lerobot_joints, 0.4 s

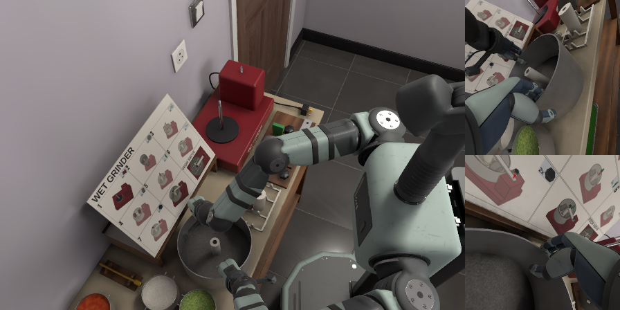R joints 97 -18 27 59 61 -11 45, 582 -100 892, 0 0 -100, 58 -82 0, 22, tips 13 22 105, 18 57 105, 3 57 105, -10 57 102. L joints 106 29 32 112 3 15 -76, 446 89 891, 0 0 -100, -58 81 0, 22, tips 13 -22 105, 18 -57 105, 3 -57 105, -10 -57 102. Torso joints 821. Base. Camera 373 432 2085, 8 -55 -83, -100 -9 -4
{"right_j1.pos": 97.4, "right_j2.pos": -17.8, "right_j3.pos": 26.5, "right_j4.pos": 59.2, "right_j5.pos": 60.9, "right_j6.pos": -11.0, "right_j7.pos": 45.2, "right_grip.pos": 27, "right_thumb_x.pos": 12.6, "right_thumb_y.pos": 22.1, "right_thumb_z.pos": 104.6, "right_index_x.pos": 17.7, "right_index_y.pos": 56.7, "right_index_z.pos": 105.2, "right_middle_x.pos": 3.4, "right_middle_y.pos": 56.6, "right_middle_z.pos": 104.9, "right_ring_x.pos": -10.4, "right_ring_y.pos": 57.0, "right_ring_z.pos": 102.2, "left_j1.pos": 105.8, "left_j2.pos": 29.2, "left_j3.pos": 32.3, "left_j4.pos": 112.3, "left_j5.pos": 3.1, "left_j6.pos": 14.9, "left_j7.pos": -76.5, "left_grip.pos": 27, "left_thumb_x.pos": 12.8, "left_thumb_y.pos": -22.3, "left_thumb_z.pos": 104.5, "left_index_x.pos": 17.7, "left_index_y.pos": -56.8, "left_index_z.pos": 105.3, "left_middle_x.pos": 3.5, "left_middle_y.pos": -56.5, "left_middle_z.pos": 104.9, "left_ring_x.pos": -10.4, "left_ring_y.pos": -57.3, "left_ring_z.pos": 102.1, "t1.pos": 821.4, "forward.pos": 0.0, "left.pos": 0.0, "turn_left.pos": 0.0}

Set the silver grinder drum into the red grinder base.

{"right_j1.pos": 97.2, "right_j2.pos": -17.9, "right_j3.pos": 26.4, "right_j4.pos": 59.0, "right_j5.pos": 60.8, "right_j6.pos": -11.0, "right_j7.pos": 45.3, "right_grip.pos": 27, "right_thumb_x.pos": 12.7, "right_thumb_y.pos": 22.3, "right_thumb_z.pos": 104.0, "right_index_x.pos": 17.6, "right_index_y.pos": 56.9, "right_index_z.pos": 105.3, "right_middle_x.pos": 3.4, "right_middle_y.pos": 56.5, "right_middle_z.pos": 104.6, "right_ring_x.pos": -10.4, "right_ring_y.pos": 57.4, "right_ring_z.pos": 102.3, "left_j1.pos": 105.5, "left_j2.pos": 29.1, "left_j3.pos": 32.2, "left_j4.pos": 112.1, "left_j5.pos": 2.9, "left_j6.pos": 15.0, "left_j7.pos": -76.6, "left_grip.pos": 27, "left_thumb_x.pos": 12.8, "left_thumb_y.pos": -22.4, "left_thumb_z.pos": 104.1, "left_index_x.pos": 17.6, "left_index_y.pos": -56.9, "left_index_z.pos": 105.3, "left_middle_x.pos": 3.5, "left_middle_y.pos": -56.4, "left_middle_z.pos": 104.5, "left_ring_x.pos": -10.4, "left_ring_y.pos": -57.9, "left_ring_z.pos": 102.2, "t1.pos": 821.4, "forward.pos": -0.2, "left.pos": -0.2, "turn_left.pos": 0.0}
